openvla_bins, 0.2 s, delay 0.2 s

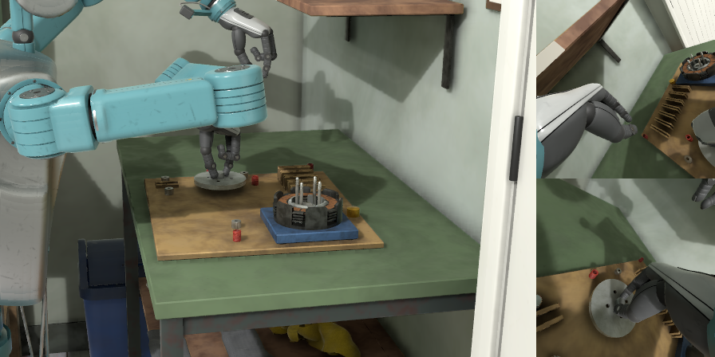R -96 -16 1796, -2 96 29, 79 -17 59, 4, tips 15 33 124, 15 61 125, 6 44 68. L -20 -218 1830, 16 96 24, -95 8 31, 1, tips 16 -35 124, 16 -59 125, 7 -43 74. Base. Camera 561, 1 -96 -29

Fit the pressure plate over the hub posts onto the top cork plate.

147 120 99 128 141 132 1 128 128 128 128 128 128 128 128 127 128 128 128 128 128 128 4 128 128 128 128 128 128 128 128 128 128 128 128
